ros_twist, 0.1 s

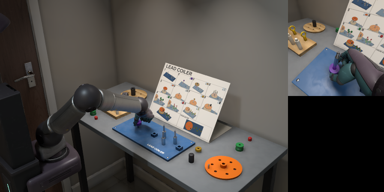R 511 -62 847, -8 45 -89, 98 18 1, 19, tips 15 24 124, 15 70 125, 6 44 64, -10 42 57, -22 41 52. Base. Camera -463 -1225 1733, 59 68 -44, 74 -68 -5

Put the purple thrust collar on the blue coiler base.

twist: {linear: {x: -0.008, y: 0.004, z: -0.032}, angular: {x: 0.00, y: 0.00, z: 0.00}}
gripper: {position: 0.004}
thumb: {thumb_x: 0.000, thumb_y: 0.000, thumb_z: 0.000}
index: {index_x: 0.000, index_y: 0.000, index_z: 0.000}
middle: {middle_x: 0.000, middle_y: 0.000, middle_z: 0.000}
ring: {ring_x: 0.000, ring_y: 0.000, ring_z: 0.000}
little: {little_x: 0.000, little_y: 0.000, little_z: 0.000}
cmd_vel: {linear: {x: 0.000, y: 0.000}, angular: {z: 0.00}}
